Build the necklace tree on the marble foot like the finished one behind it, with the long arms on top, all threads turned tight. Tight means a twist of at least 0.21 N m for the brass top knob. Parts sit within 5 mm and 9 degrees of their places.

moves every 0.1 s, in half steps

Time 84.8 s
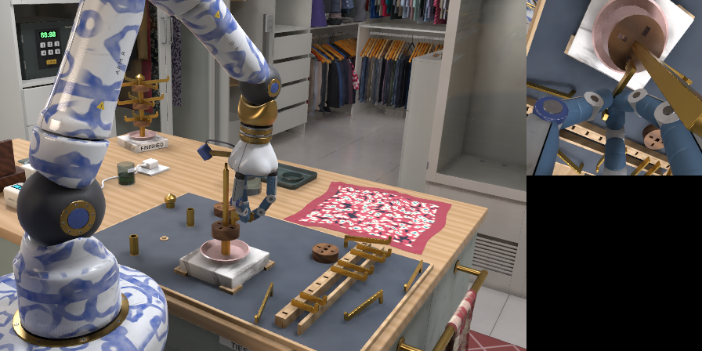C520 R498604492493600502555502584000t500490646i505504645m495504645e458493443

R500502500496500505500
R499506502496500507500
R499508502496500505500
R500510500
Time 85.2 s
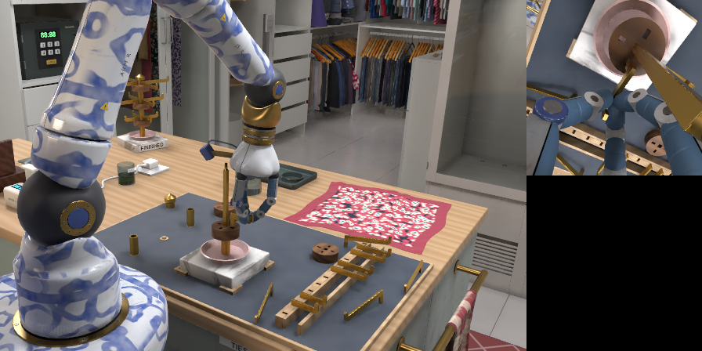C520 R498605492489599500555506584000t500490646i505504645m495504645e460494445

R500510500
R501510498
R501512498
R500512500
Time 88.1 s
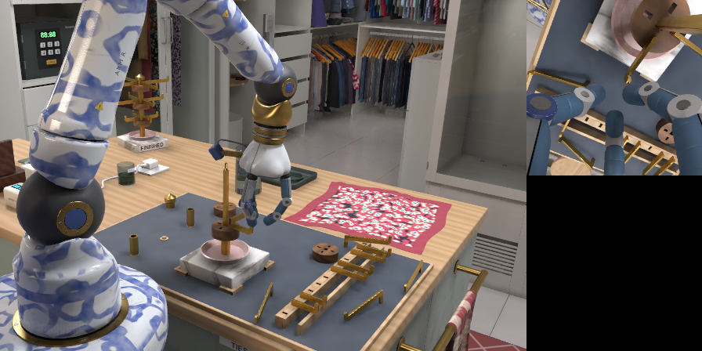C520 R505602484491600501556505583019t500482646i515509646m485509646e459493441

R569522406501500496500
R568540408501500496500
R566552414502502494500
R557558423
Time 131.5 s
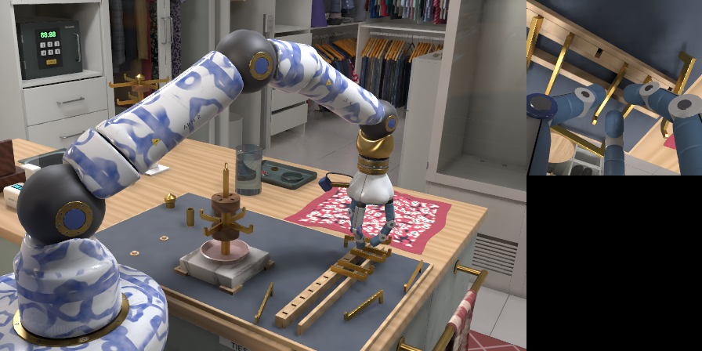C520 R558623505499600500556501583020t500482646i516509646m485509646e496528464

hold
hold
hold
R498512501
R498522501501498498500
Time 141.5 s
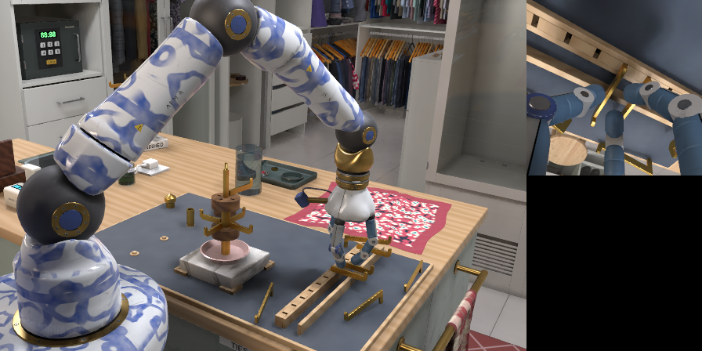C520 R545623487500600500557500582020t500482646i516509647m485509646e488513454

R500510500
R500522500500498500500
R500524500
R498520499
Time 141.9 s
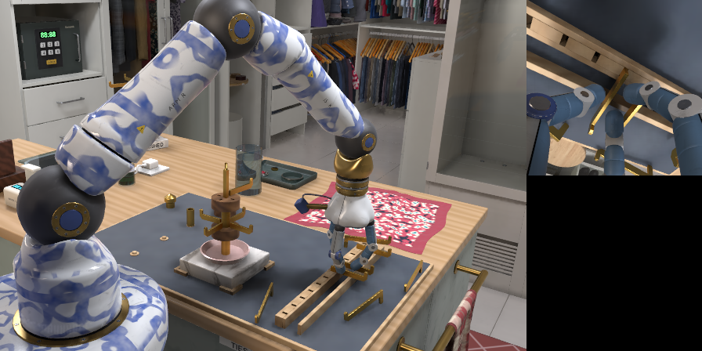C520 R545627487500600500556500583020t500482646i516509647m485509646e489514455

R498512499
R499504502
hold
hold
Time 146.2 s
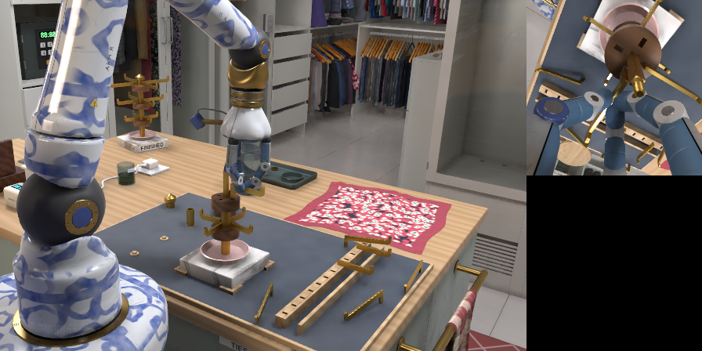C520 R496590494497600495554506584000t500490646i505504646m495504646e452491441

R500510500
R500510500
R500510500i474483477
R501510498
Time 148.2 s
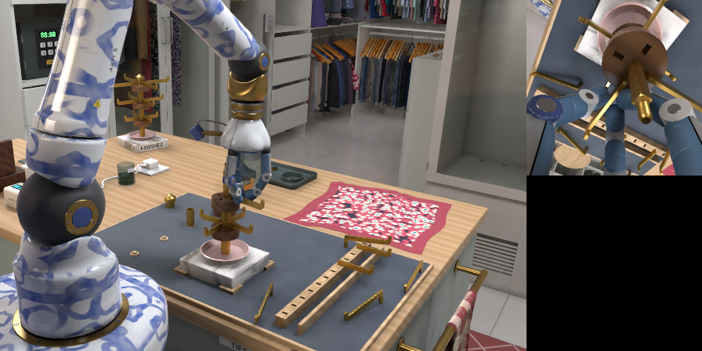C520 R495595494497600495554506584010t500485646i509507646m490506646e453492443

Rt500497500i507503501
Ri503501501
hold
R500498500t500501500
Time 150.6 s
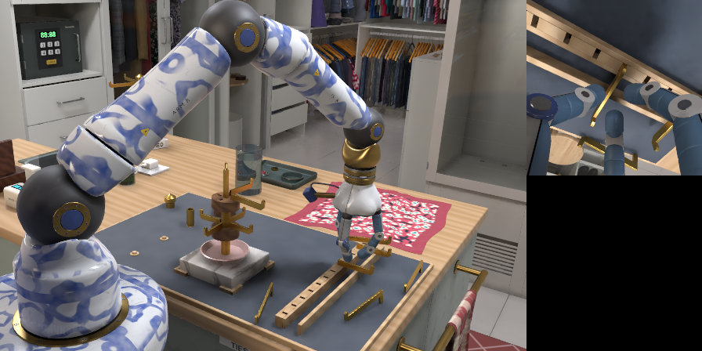C520 R550623493500600500557500582020t500482646i516509647m485509646e491517457

R498516499501498498500
R498524499
R498524499
R500516500
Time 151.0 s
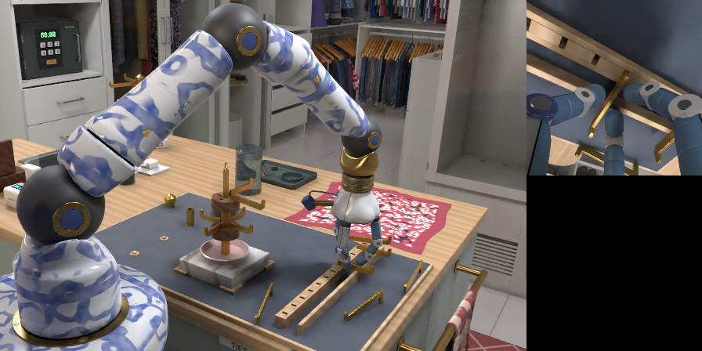C520 R549628493501600500556500583020t500482646i516509647m485509646e492519458

hold
R500500500
hold
Ri499499500
Rt500505500i495497500m504498500
hold
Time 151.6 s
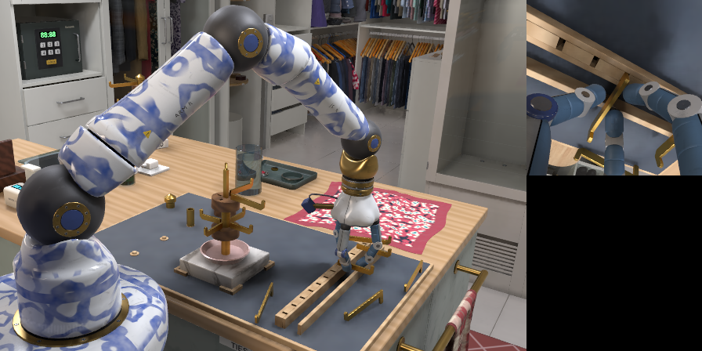C520 R549629493501600500556500583018t500483646i515509647m485509646e492519458

Rt500505500i495497500m504498500
Rt500505500i495497500m504497500
Rt500505500i495497500m504497500
Rt500499500i499499499m504497500
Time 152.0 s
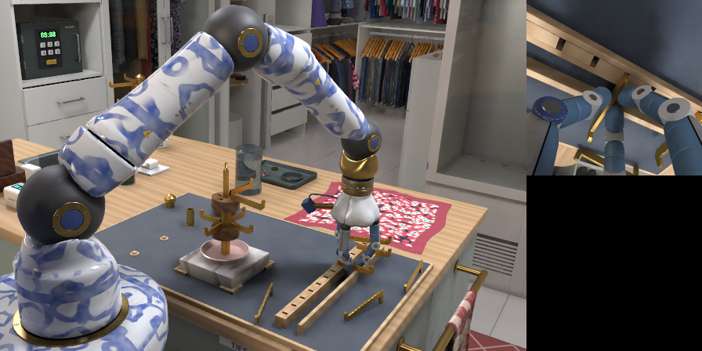C520 R549628493501600500556500583007t500489647i510506648m490506647e492519458

Rt500499500m505497500
Rm505496499
Rt500503499i498498499m502498499
Rt500513494i487492493m512493492
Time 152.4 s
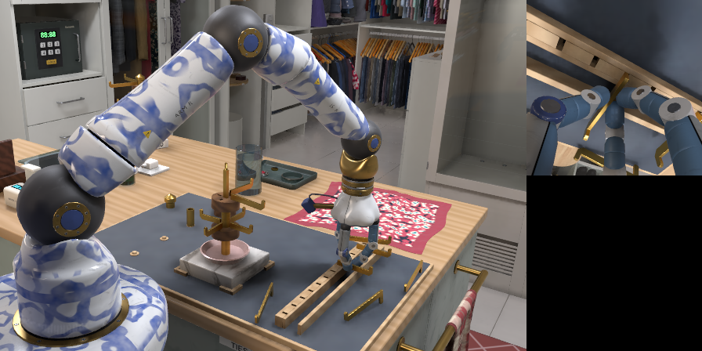C520 R549628493501600500556500583005t500487647i509505646m494504647e492519458

Rt500521488i477487484m520487483
Rt500524485i474484479m525484477
Ri475485479m525484477
Ri475485479m525484478
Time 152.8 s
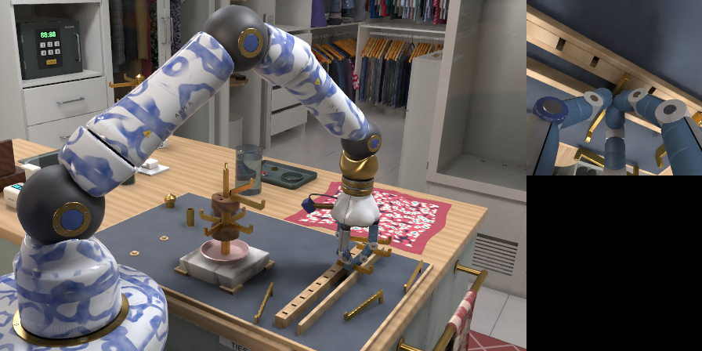C520 R549629493501600500556500583000t500490646i505504645m495504646e492519458

hold
hold
R500474500
R497448495500502500500
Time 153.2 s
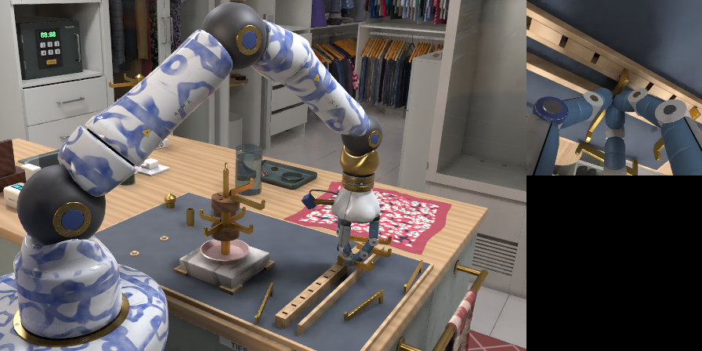C520 R549625493501600500556500583000t500490646i505504645m495504646e491518458

R478436477499516502500
R455436455499532502500
R437438439499546502500
R425442425499554504500
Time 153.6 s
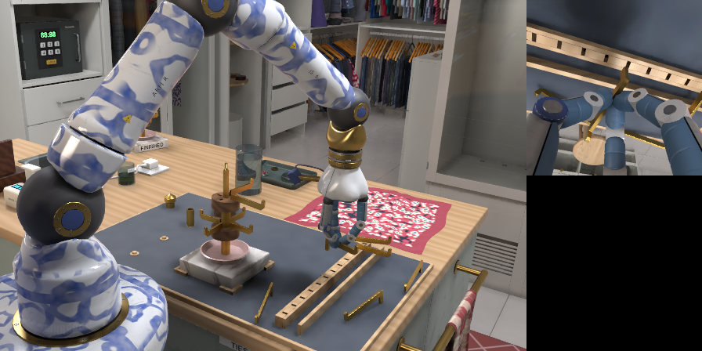C520 R539611483500600500576500565000t500490646i505504645m495504646e481506451

R420446421496558505500
R418446425496560505500
R409446443497566503500
R399446467497570503500
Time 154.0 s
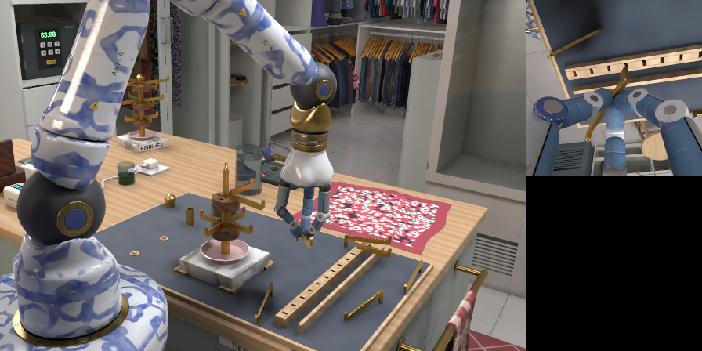C520 R519599469498600500598502522000t500490646i505504645m495504646e462493441

R396452506496570505500
R395458541496566505500
R401464564496564505500
R402468573496560505500
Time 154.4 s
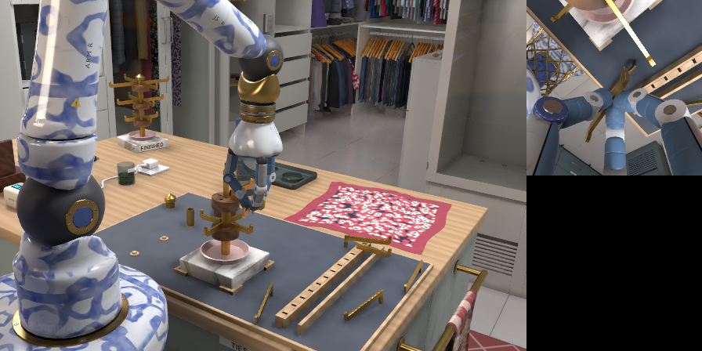C520 R497590478496600499596504473000t500490646i505504645m495504646e446489433

R411472571496554505500
R424478563497548503500
R447494542499534502500
R472512523501518502500
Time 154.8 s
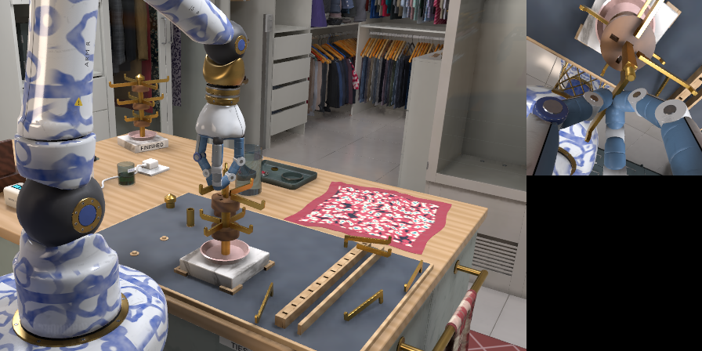C520 R483588489494600498584504445000t500490646i505504645m495504646e443488433

R489512509
R497504503
hold
hold
hold
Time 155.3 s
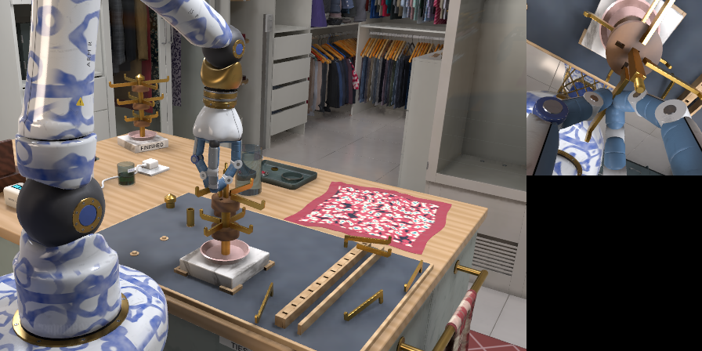C520 R482589490494600499583505444000t500490646i505504645m495504646e443488433

R502502501501500502500
R504504501505500506500
R502508501
R500510500
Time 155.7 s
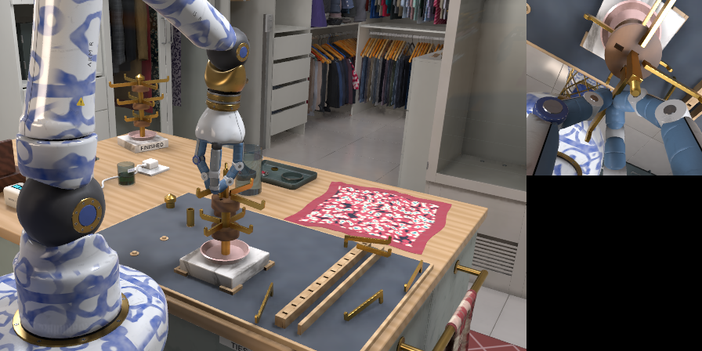C520 R483590490491600501583508444000t500490646i505504645m495504646e444489434

R498510501
R498510499
R500512500
R500512500
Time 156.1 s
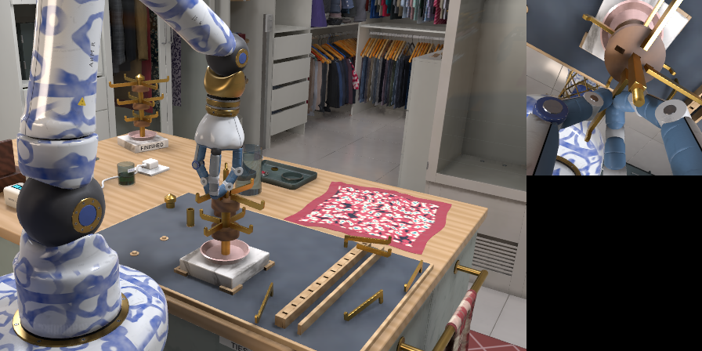C520 R483592490491600501583508444000t500490646i505504645m495504646e444489435

R500510500
R498508499
R500506500
R500504500
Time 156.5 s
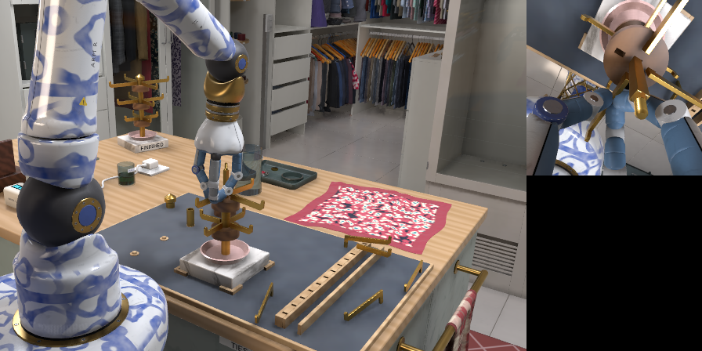C520 R482594490491600501583508444000t500490646i505504645m495504646e445489436

hold
hold
R500500500t500520488i477486482m523486481
Rt500510495i489493493m511493492
Rt500499500i500500501m500500501
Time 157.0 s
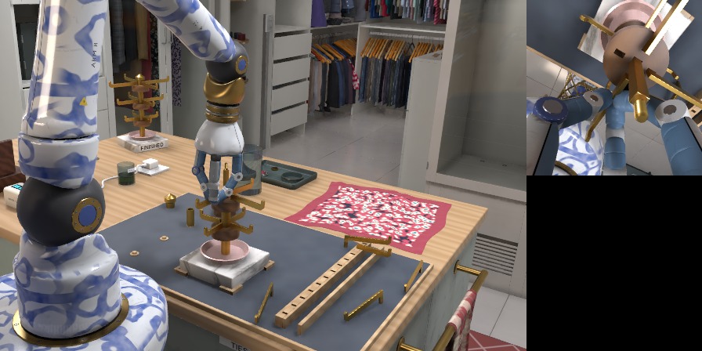C520 R482595490491600501583508444000t500490646i505504645m495504646e445489436

Ri501500500m499500500
Rt500499499i501501499m499500499
Rt500499499i502501499m499501499
Rt500497499i503501499m498501499
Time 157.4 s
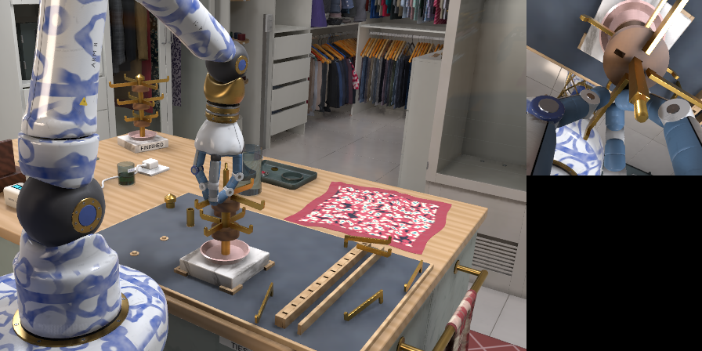C520 R482595490491600501583508444005t500487646i507506645m493505646e445489436

Rt500494500i506503501m493504500
Ri507503501
Rt500498501m494503501
Ri503501501
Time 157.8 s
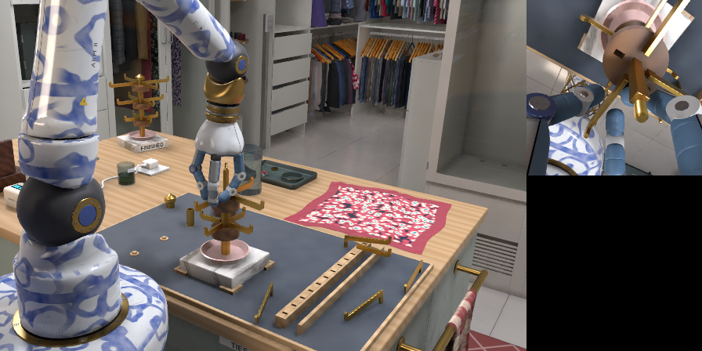C520 R482595490491600501583508444018t500481646i514509646m486509646e445489436

hold
R500498500
R499482498m499500500
R499462496
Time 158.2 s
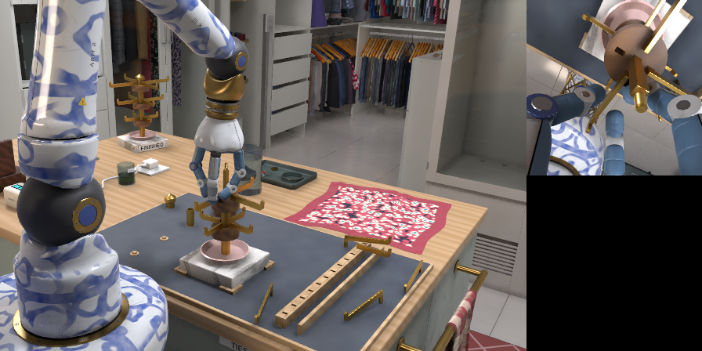C520 R482592490491600501583508444020t500482647i515509647m485509646e444489435

R518446489500496500500
R546440479501490498500
R577454480501486498500
R600480489501482496500
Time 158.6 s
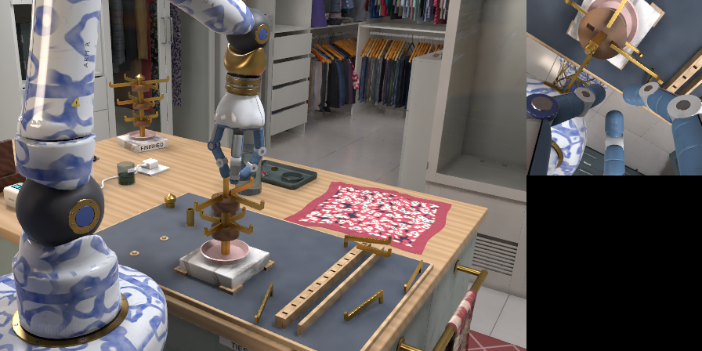C520 R495581486492600501587507452020t500482647i515509647m484509646e444488432

R606512508499480496500
R602538523499480496500
R596554534501482496500
R593562539501484496500
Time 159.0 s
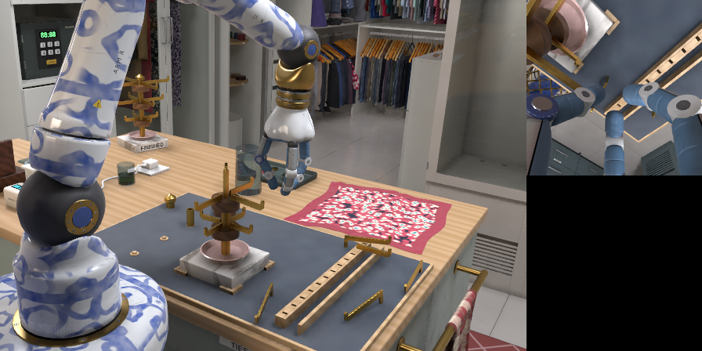C520 R517590491494600500593506465020t500482647i515509647m484509646e458493445

R592564541502484494500e580546554
R590564540502482494500
R590564540502482494500
R590564540502484494500
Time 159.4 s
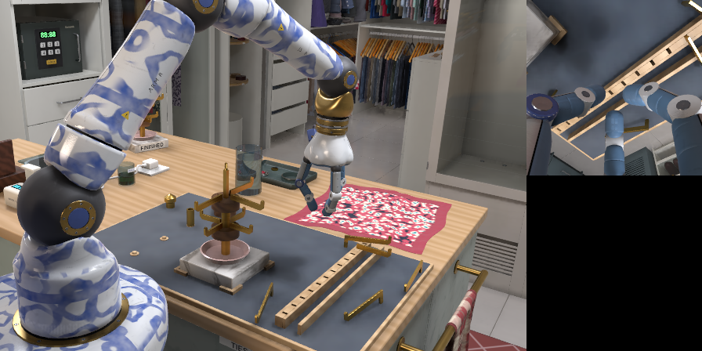C520 R537603500496600500597503477020t500482647i515509647m484509646e476505457

R590564540502484494500
R590564540502484494500
R583560538501484496500
R572554532501486496500
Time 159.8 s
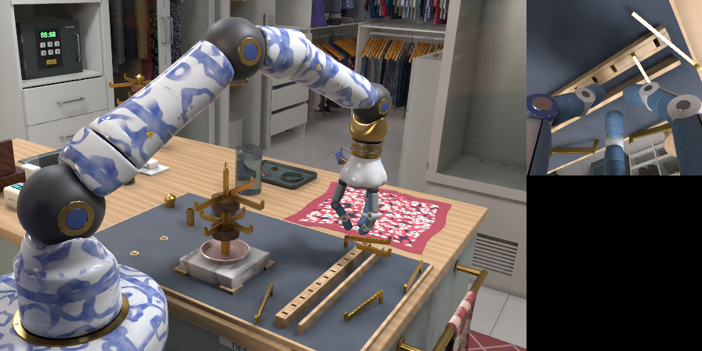C520 R556616508498600499599502489020t500482647i515509647m484509646e491524465

R549546523501492496500
R525538514503496497500
R508524507
hold
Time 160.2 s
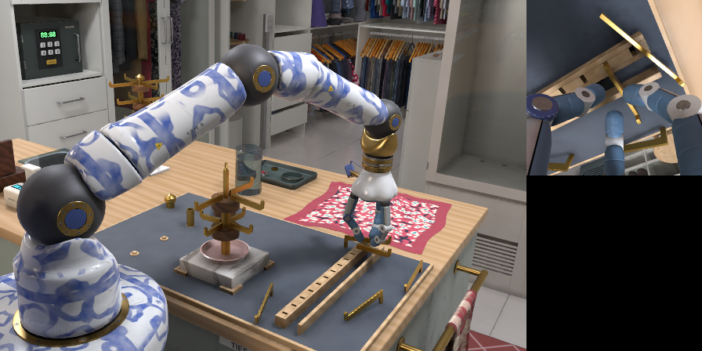C520 R561623510500600500600500492020t500482647i515509647m484509646e497534468

R500502500
hold
hold
R499508502
R499518504
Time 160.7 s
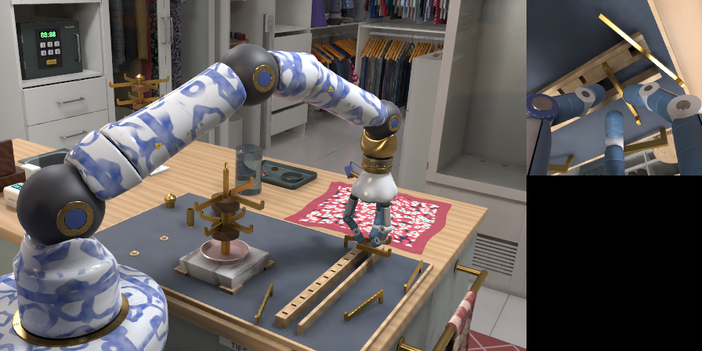C520 R561624510500600500600500492020t500482647i515509647m484509646e497534468

R499524504498498499500
R499524502
R500516500
hold
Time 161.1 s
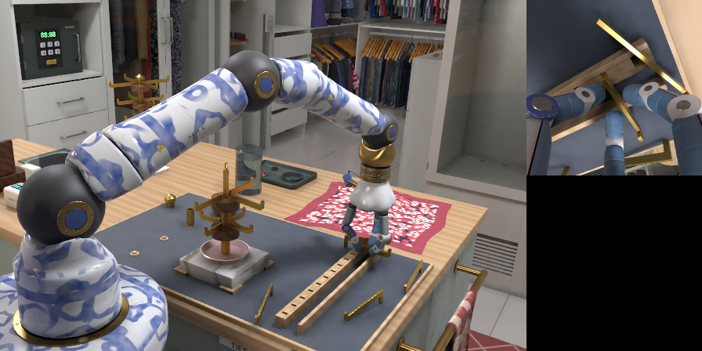C520 R561629511500600499600500493020t500482647i515509647m484509646e498537469

hold
Rt500502500i499499500m501499500
Rt500506500i496497500m504497500
hold
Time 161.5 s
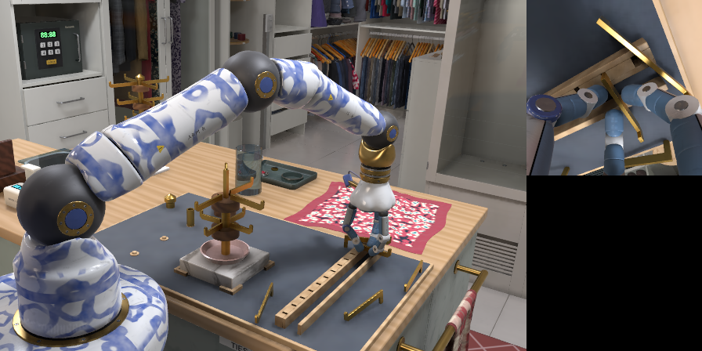C520 R561629511500600499600500493014t500486647i513508647m486508647e498537469

Rt500506500i495497500m504498500
Rt500506500i495497500m505498500
Rt500506500i495497500m504498500
Rt500500499i500500499m505497500
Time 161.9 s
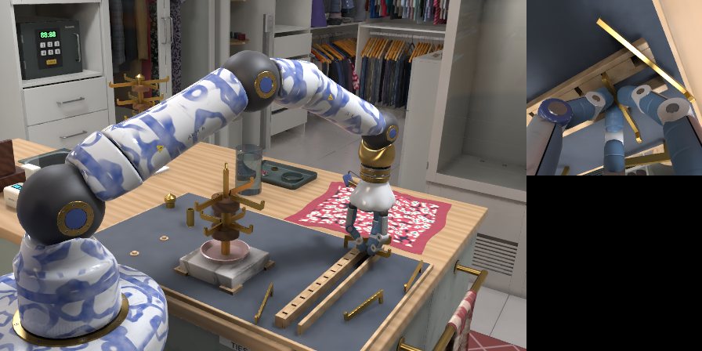C520 R561628511500600499600500493006t500491648i510506648m490505647e498537469

Rm505497500
Rt500499499m506497500
Rt500508497i489494495m508496495
Rt500517492i478488487m518491486
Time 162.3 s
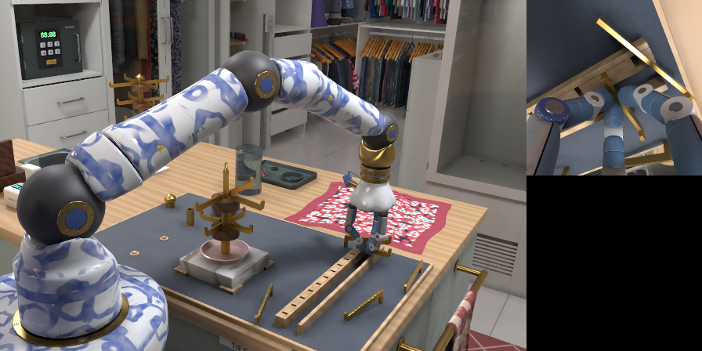C520 R561629511500600499600500493002t500492646i510506647m494503647e498537469

Rt500524486i470483478m525486477
Rt500523485i470483476m526486476
Ri471482477m526486478
hold
Rm525486478
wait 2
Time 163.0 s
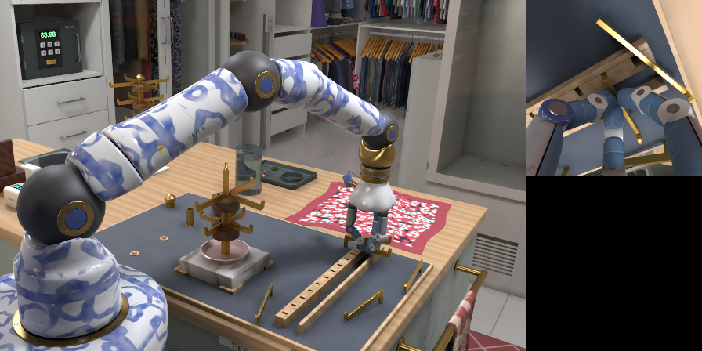C520 R561629511500600499600500493000t500494646i509506646m495502646e498537469

R500482500
R498460499
R482444505500484500500
R458438514500462500500
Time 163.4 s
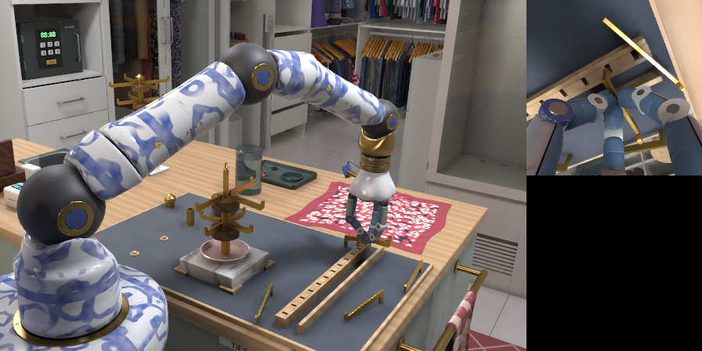C520 R560621511500600500600500498000t500494646i509506646m495502646e496532468

R432442525499440502500
R415450531499422504500
R408456533499414504500
R406456534499414504500
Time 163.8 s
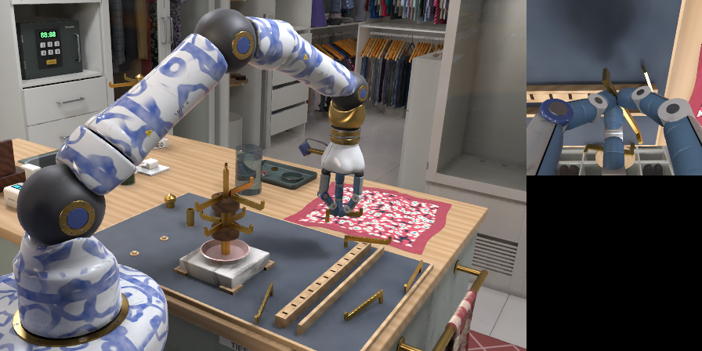C520 R543610517499600499586501550000t500494646i509506646m495502646e487520466

R404456533499414504500
R406456534501414504500
R406456534501414504500
R407456532501414504500
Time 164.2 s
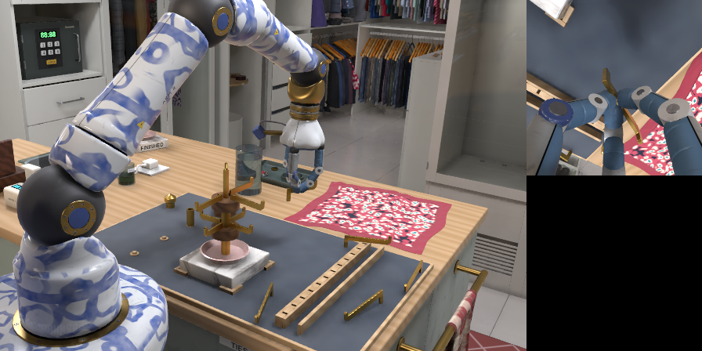C520 R522600525497600498537503593000t500494646i509506646m495502646e478511464

R406456534501414504500
R407456532501414504500
R411460523503414505500
R415464510503414505500
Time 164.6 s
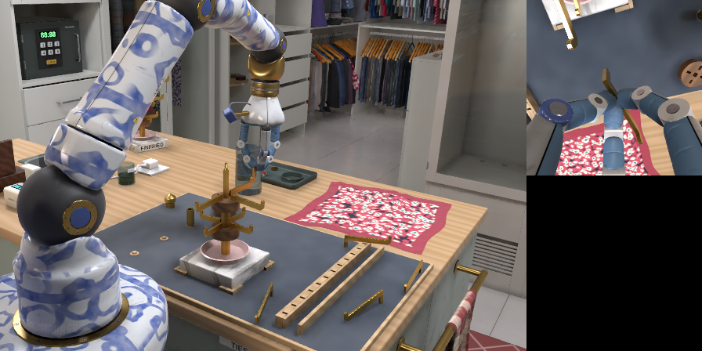C520 R501591531496600497472501596000t500494646i509506646m494502646e472506462

R426470488503416505500e486478471
R438478464502414507500
R450486439504414507500
R458492418505414506500
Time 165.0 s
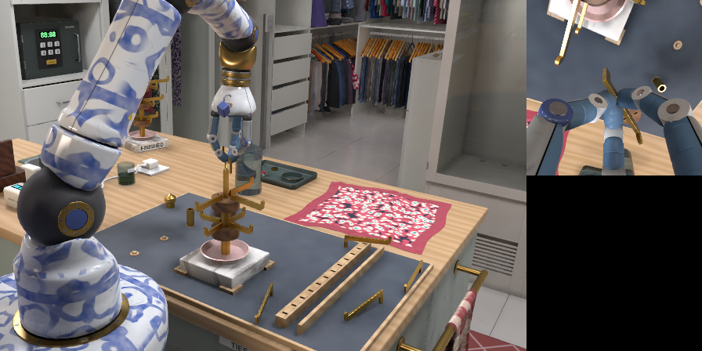C520 R487586524494600497419497559000t500494646i509506646m494502646e467499452

R467498410505420506500
R474500415503430505500
R483508438501448504500
R490518465499472502500
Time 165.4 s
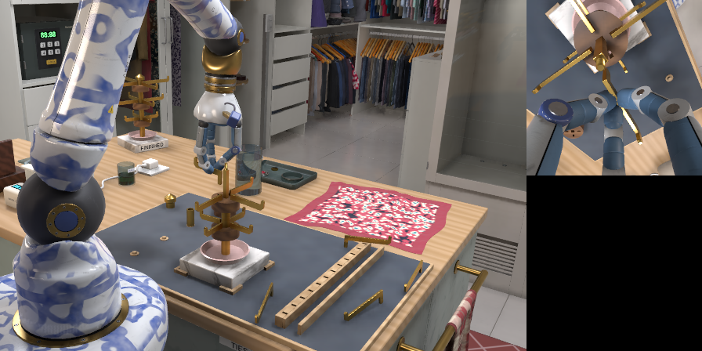C520 R480586507492600496401493510000t500494646i509506646m494502646e458492440

R496518484499488502500
hold
hold
hold
hold
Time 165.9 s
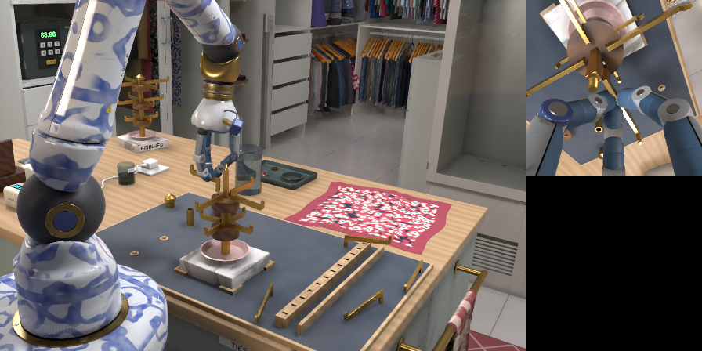C520 R480589505492600496400492505000t500494646i509506646m494502646e458492439

R502502499502500499500
R503502497506498495500
R503504497
R501508498
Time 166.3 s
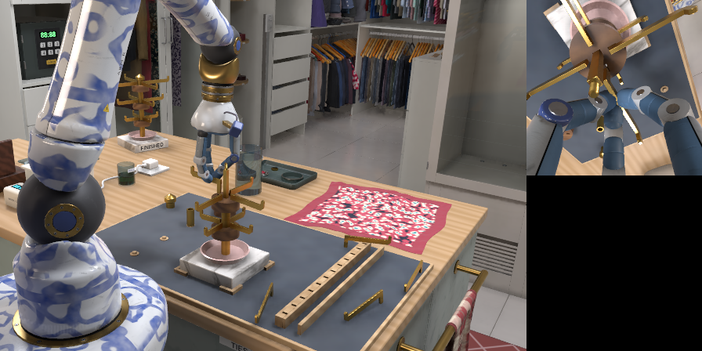C520 R480589505494600498400494504000t500494646i509506646m494502646e456491438

R500512500
R500510500
R500510500
R500510500
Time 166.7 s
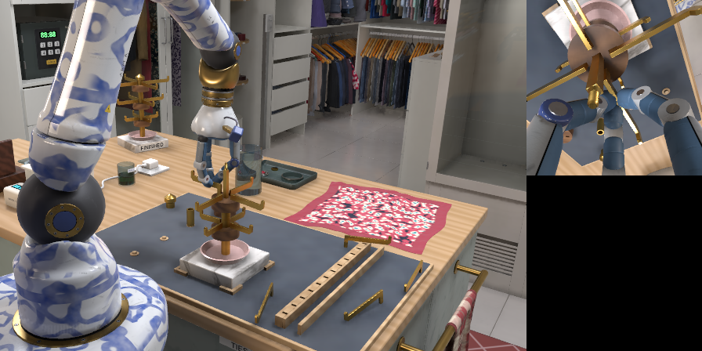C520 R480592505494600498400494504000t500494646i509506646m494502646e457492439

R500510500
R500510500
R500508500
R500506500
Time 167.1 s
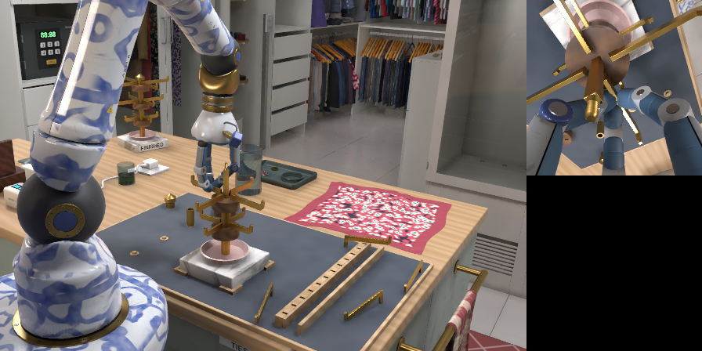C520 R480594505494600498400494504000t500494646i509506646m494502646e458492440

R500504500
hold
hold
Rt500520486i473483478m524487479
Rt500510494i486491491m513493491
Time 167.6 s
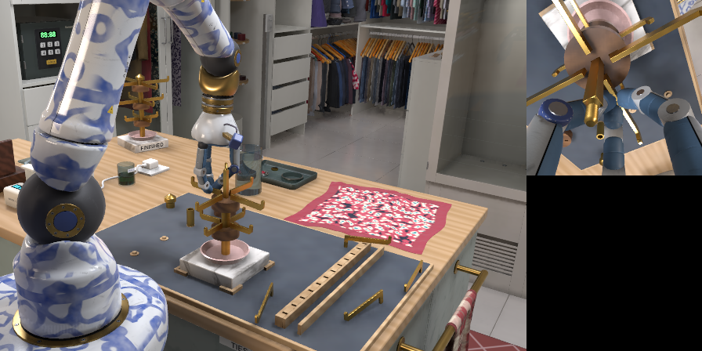C520 R480595505494600498400494504000t500494646i509506646m494502646e459492440

Rt500499500i499500500m500500501
Ri501500500m499500500
Rt500499500i501500500m499501500
Rt500499499i501500499m499501499
